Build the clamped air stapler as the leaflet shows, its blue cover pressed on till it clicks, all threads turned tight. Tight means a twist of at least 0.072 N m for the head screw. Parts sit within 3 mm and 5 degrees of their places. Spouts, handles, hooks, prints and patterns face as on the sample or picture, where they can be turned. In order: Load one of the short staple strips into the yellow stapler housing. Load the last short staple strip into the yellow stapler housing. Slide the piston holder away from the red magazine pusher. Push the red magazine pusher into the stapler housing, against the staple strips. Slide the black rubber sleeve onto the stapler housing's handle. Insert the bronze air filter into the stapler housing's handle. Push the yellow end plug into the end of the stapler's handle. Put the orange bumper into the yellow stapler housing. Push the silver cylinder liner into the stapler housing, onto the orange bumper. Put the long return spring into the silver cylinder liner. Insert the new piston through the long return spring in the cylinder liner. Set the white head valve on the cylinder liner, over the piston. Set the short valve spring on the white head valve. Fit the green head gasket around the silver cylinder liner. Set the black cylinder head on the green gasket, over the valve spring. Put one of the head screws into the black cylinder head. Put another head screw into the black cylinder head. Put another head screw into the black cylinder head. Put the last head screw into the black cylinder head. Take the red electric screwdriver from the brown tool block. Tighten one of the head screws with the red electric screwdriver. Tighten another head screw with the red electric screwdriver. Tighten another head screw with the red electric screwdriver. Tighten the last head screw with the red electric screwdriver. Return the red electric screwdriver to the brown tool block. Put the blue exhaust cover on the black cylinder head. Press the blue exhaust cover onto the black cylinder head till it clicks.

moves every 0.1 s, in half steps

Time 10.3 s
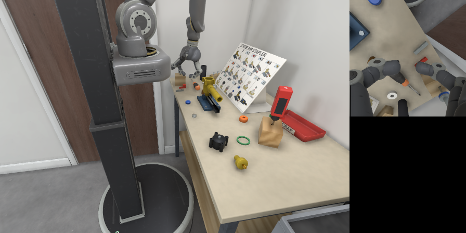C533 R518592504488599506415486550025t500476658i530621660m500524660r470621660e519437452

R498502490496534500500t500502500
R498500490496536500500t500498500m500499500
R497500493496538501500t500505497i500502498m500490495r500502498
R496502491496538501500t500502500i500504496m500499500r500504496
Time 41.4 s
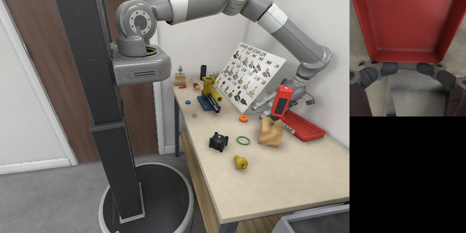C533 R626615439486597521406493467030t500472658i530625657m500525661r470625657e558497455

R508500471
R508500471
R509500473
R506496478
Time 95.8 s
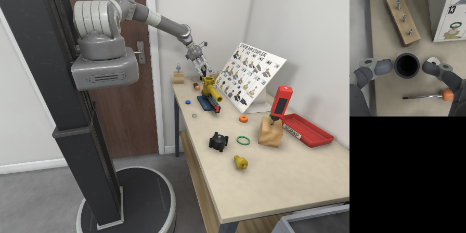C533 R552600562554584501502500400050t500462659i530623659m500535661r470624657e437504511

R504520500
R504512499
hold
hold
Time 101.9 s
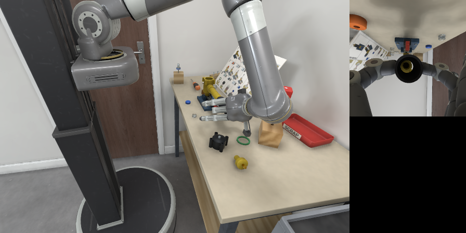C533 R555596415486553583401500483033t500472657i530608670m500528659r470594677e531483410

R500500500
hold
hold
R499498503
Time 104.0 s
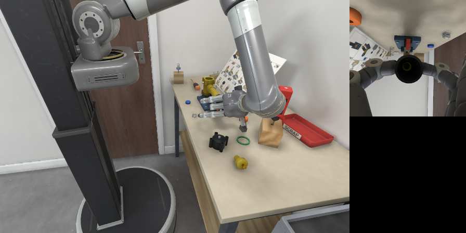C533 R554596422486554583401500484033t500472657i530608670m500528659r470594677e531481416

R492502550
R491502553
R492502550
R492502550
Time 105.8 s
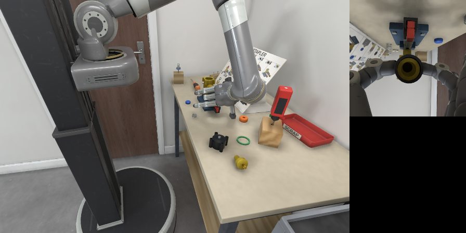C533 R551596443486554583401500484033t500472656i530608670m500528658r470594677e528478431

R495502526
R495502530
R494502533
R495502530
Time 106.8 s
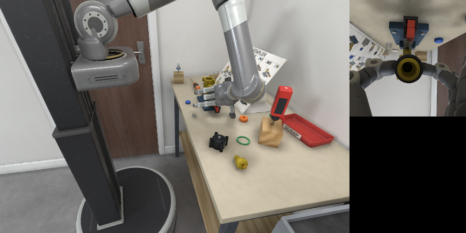C533 R550596444486553583401500484033t500471656i530608670m500528659r470594677e528478431

R499500503t500520491m500467483
R499500503498500501500t500507497m500487496
R499500503t500499500m500499500
R499500503t500498500m500501500
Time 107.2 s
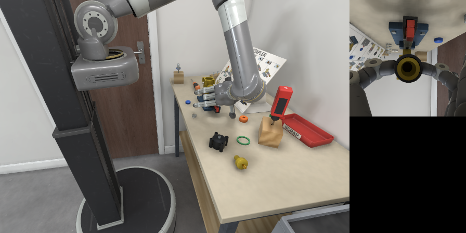C533 R550596443486554583401499483036t500470657i530608670m500529659r470594677e527477431

Rt500497500m500502500
Rt500496500m500503500
Rt500493502i500508494m500506502r500515492
Rt500494503i500507495m500506502r500522487
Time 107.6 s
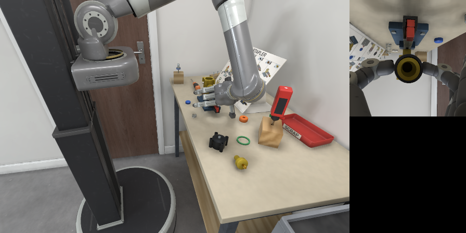C533 R550596444486554583401499484043t500466657i530609670m500532660r470597675e527477431

Rt500496502i500513490m500504502r500522486
Ri500510492m500501501r500515489
R500500500i500509492r500510492
Ri500506495
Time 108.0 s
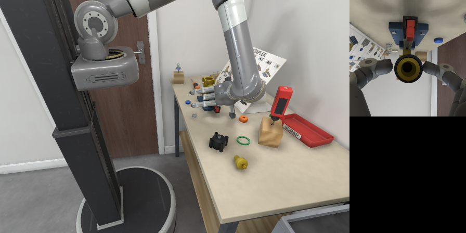C533 R550596444486554583401499484050t500462659i530621660m500536662r470621660e527477431

Rr500504497
Rr500502498
Rr500501499
R501500497
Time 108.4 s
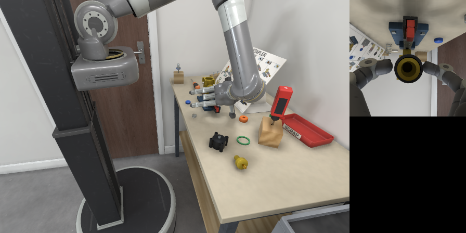C533 R550596444486554583401499484050t500462659i530625657m500536662r470622659e527477431

R502496484
R503490471
R506488461
R508486456t500504498m500496498
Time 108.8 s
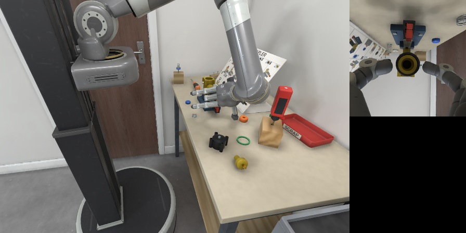C533 R551595437486554583401499484050t500462659i530625657m500536662r470621660e528477428

R509480451497498497500t500512498m500488498
R506476450491498493500t500507498i500499501m500490497r500502498
R497472475481498486500t500500499i500500499m500497500r500504497
R488470509473496481500t500505500m500496500
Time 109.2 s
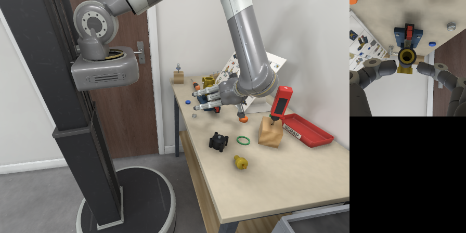C533 R552589429489563577402506482035t500469657i530623658m500527660r470622659e525471426

R484468535468494478500t500510497i500499501m500486494r500502498e442434598
R481470544468492478500t500503501i500503497m500497500r500502498
R481474549468492480500t500504499i500503497m500493498r500499500
R480476551471494481500t500499501i500504496m500505503r500501499e413436578
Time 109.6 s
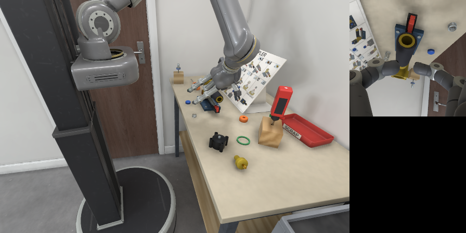C533 R548584438497580559405516474021t500475657i530621661m500519658r470623658e511457447

R477478555472494483500t500500501m500504502e408444567
R477482555473492485500i500503497
R480486558473492487500i500503497
R481488559473494487500
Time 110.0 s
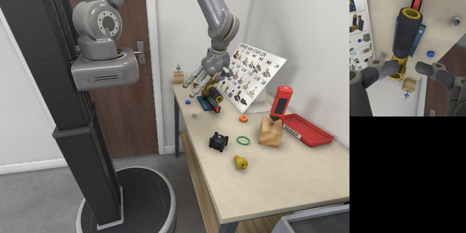C533 R544580450505591542409521465026t500474658i530620661m500523660r470625657e490446462

R481490559473494487500i500503497
R479492560474492489500
R479496562474492489500i500503497
R483500565473492487500i500503497
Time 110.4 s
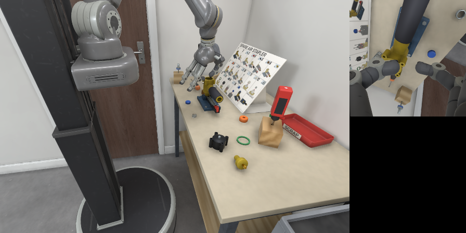C533 R539579463512596524413521456026t500474658i530618663m500523660r470625657e469443474

R482502569471490488500i500503497e397530571
R484506573469490487500i500503497e392548575
R486514579467490487500
R489522580465490488500i500505496
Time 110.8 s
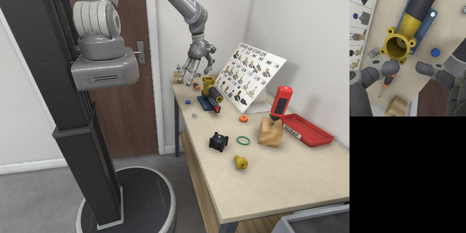C533 R536581479520598502418517445026t500474658i530615665m500523660r470625657e446453490

R496530577465490488500i500506495
R502538575466490490500
R507544572464488491500i500505496
R510550569465488493500i500505496
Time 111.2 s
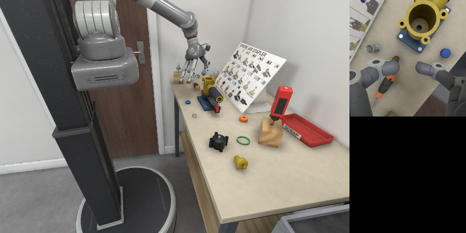C533 R537589495528593477425506435026t500474658i530620661m500523660r470625657e430478504

R512550562469490493500i500505496
R513544553474492493500i500503497
R511532539481494497500
R508522525487496499500
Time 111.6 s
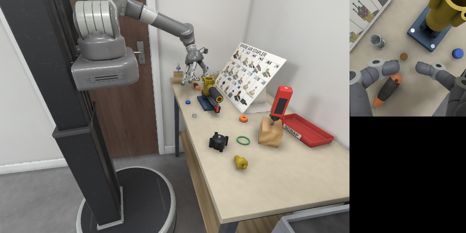C533 R539597505532587463428497431026t500474658i530624658m500523660r470625657e428499510

R504512511
hold
hold
hold
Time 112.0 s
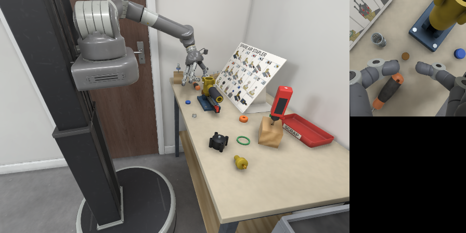C533 R540598506533586460428495430026t500474658i530624657m500523660r470625657e429502510

R503516497
R508534493499498498500
R511546489
R508548488
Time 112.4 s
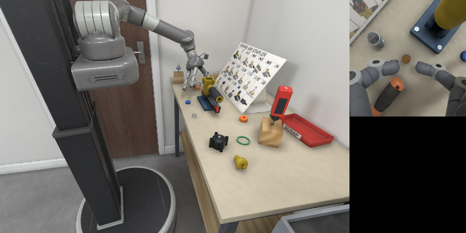C533 R542606504534585460429495430026t500474658i530624657m500523660r470625657e430506511

R507540491
R505530491
R504522494
R504520494
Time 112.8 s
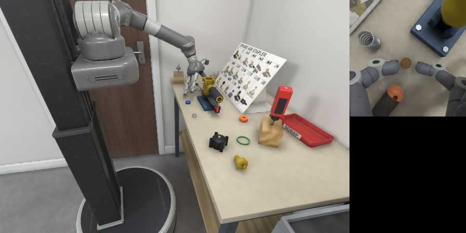C533 R543613503534585460429495430026t500474658i530624657m500523660r470625657e432511511

R501512497
R500504500
hold
hold
Rt500504500m500496500
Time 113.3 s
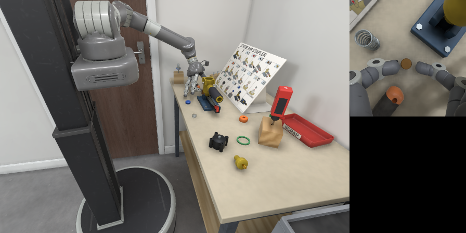C533 R543614503534585460429496430026t500474658i530624657m500523660r470625657e433512511

Rt500505500m500495500
Rm500495500
Rt500504500m500495500
Rt500503500m500495500
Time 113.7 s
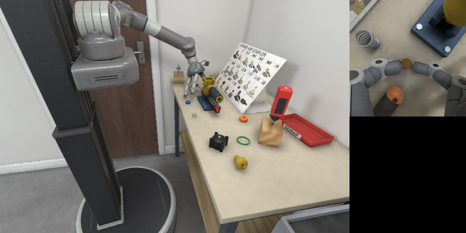C533 R543614503534585460429496430017t500478658i530624657m500519660r470625657e433511511

Rt500503500m500495500
Rt500504500m500495500
Rt500500499i500499501m500498499r500499501
Rt500501498i500494505m500497497r500494505
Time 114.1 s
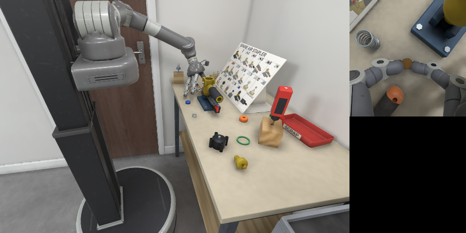C533 R543614503534585460429496430012t500480659i530624657m500515661r470624657e433511511

Ri500493506m500497497r500493506
Rt500503499i500492506m500496498r500492506
Ri500493506r500492506
Ri500493505r500493505
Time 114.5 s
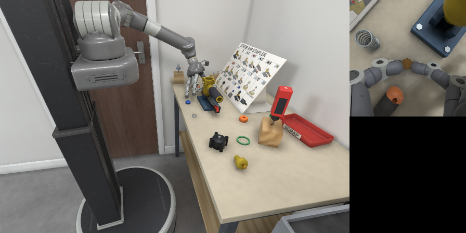C533 R543614503534585460429496430012t500480658i530616665m500516660r470615665e433511511

R500498500i500496503m500494498r500496503
R500488500t500505497i500499501m500491496r500496503
R500476500t500508496i500496503m500487494r500493505
R500462500i500494504m500487493r500492505
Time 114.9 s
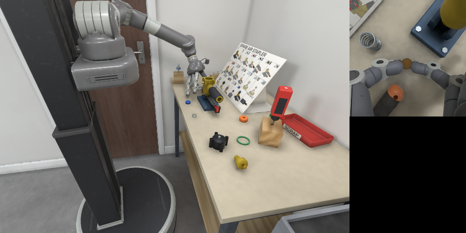C533 R543611503534585461429496430012t500480659i530613667m500515661r470610668e432510511

R499450498503502501500i500496503r500492505
R499434492513506501500i500496502r500494503
R498426484523510504500i500497502r500494503
R496428474528512506500
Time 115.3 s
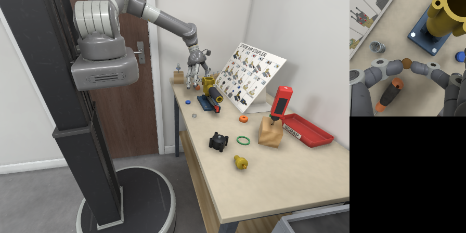C533 R542598501531589468426501432012t500480659i530606671m500515661r470601674e432496510

R498432468531514507500i500497502r500495502
R500436463532514509500i500498501r500496502
R502440456532514511500
R503446449532514511500
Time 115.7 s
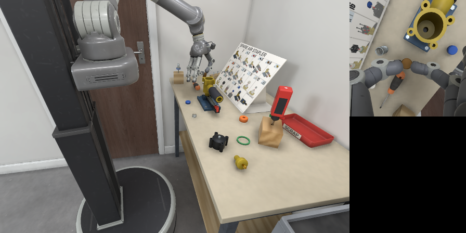C533 R542584494523596488419512442012t500480659i530603673m500515661r470596676e438472502

R506452444533514513500i500499501r500498500
R507460437531512513500
R510468429531512513500
R512478422532512515500i500503498
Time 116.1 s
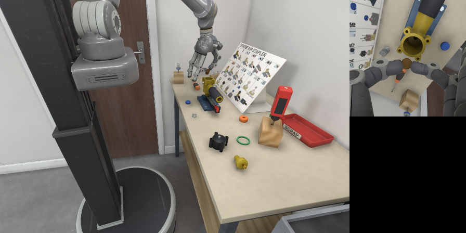C533 R544574479513598513412517456012t500480659i530603673m500515661r470594676e453452488

R513484419531512518500e594456433
R513492419528512517500e591480447
R513498424527510515500e593492446
R513504419528510517500i500499500e599512452
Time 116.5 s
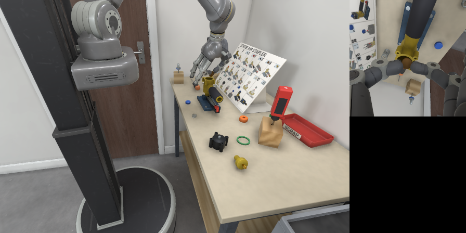C533 R546573462503594534407515467012t500480659i530606671m500515661r470594676e473445474

R515508412529510519500e609540465
R516514412529510519500i500498501e617560469
R517518413529510519500i500495502e620572461
R514524417530510520500e620578444
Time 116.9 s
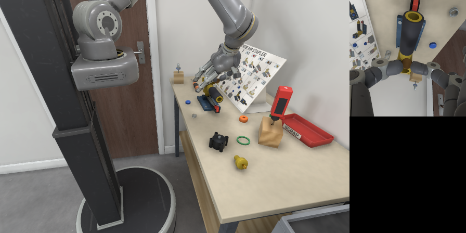C533 R549575445495586551403509476012t500480659i530603672m500515661r470594676e498457466

R513526419530508522500i500495502e614578424
R512530428530508522500i500495502e602568405
R513532437530508520500i500495502e586554391
R511534446528508521500
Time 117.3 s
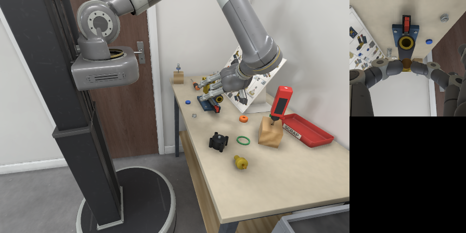C533 R552583428484568571402495483012t500480659i530596675m500515661r470594676e520471447

R508538456526506522500
R504542473525506520500
R501542493521506515500e531548425
R499536509513504510500
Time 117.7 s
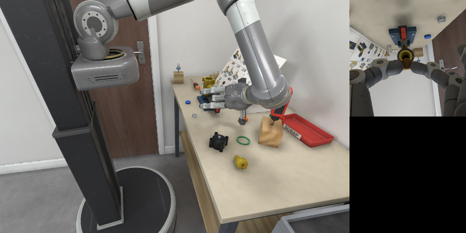C533 R553591424479552583402484485012t500480659i530595676m500515661r470594676e530483426

R497528519
R497518519
R497508510
hold
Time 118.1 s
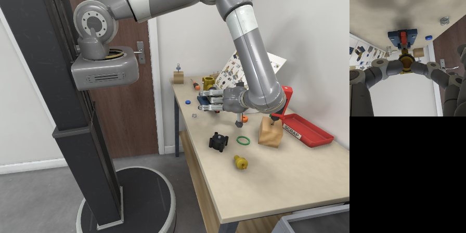C533 R553594427478551583403483485012t500480659i530595676m500515661r470594676e532487427

hold
hold
R500500500
R500500500503500501500
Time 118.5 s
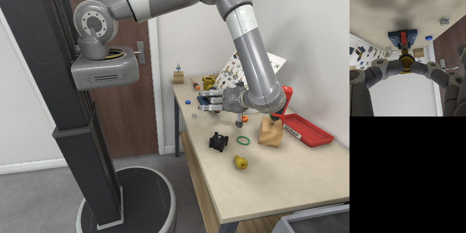C533 R553594427479551583403483485012t500480659i530595676m500515661r470594676e531487427

hold
R502500499504500500500
hold
R500502500503500501500
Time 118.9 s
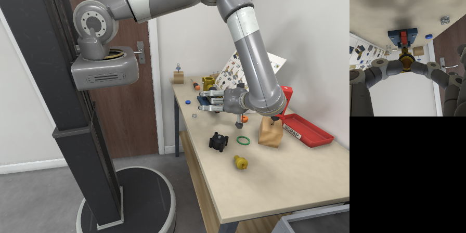C533 R553595427478549584403483484012t500480659i530595676m500515661r470594676e532487425

R500500500503500501500
R500500500
R499500503502500499500
R499500507
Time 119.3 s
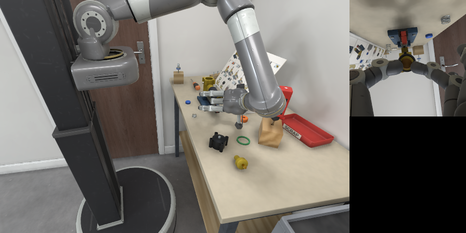C533 R553595428478548585403483484012t500480659i530595676m500515661r470594676e532488424

R497500510
R498500512
R498500512
R499500513
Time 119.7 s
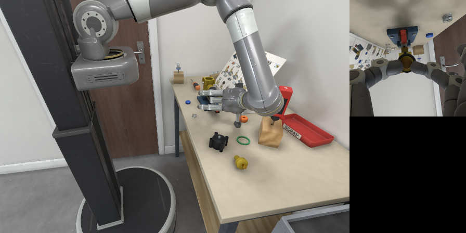C533 R552595430478548585403483484012t500480659i530595676m500515661r470594676e532488425

R498500516
R498498516
hold
hold
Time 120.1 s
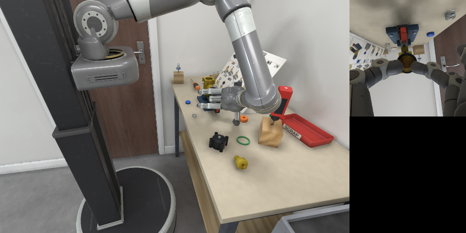C533 R552595432478548585403483484012t500480659i530595676m500515661r470594676e531487428

hold
Rt500504498m500494497
Rt500500499m500499500
Rt500498500m500502500
Rt500497500m500503500
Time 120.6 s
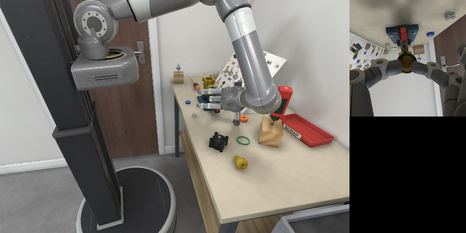C533 R552595432478548585403483484012t500479659i530595676m500515661r470594676e531487427

Rt500495500m500505500
Rt500498500i500511495m500505500r500511495
Ri500520489r500520489
Rt500501499i500520488r500517490
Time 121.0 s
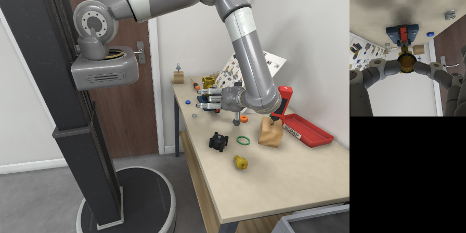C533 R552595432478548585403483484021t500476659i530605671m500520661r470604672e532487427

Ri500516489r500518488
Ri500512491r500513491
Rr500510493
Ri500504496r500504496
